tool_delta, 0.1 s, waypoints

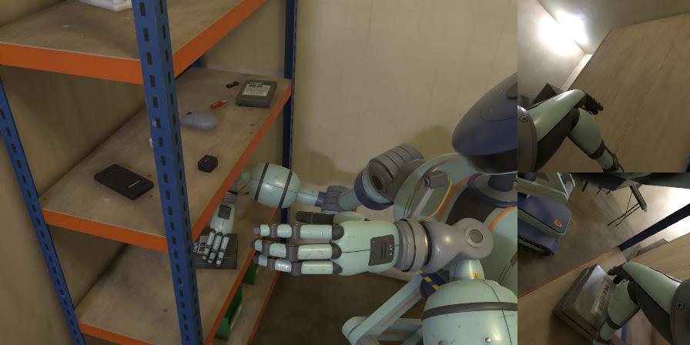R -128 992 1087, -31 95 4, -4 3 -100, 96, tips 4 -4 124, 23 125 114, 2 109 127, -17 108 121. L 31 401 474, -88 16 44, 47 41 78, 96, tips 15 12 123, 21 -106 124, 4 -106 125, -13 -107 122. Camera 1037, 0 56 83, 100 1 0

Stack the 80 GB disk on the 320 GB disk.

R500501499500500500500t513491498i500501500m500511497r498511496 L500500500500500500500
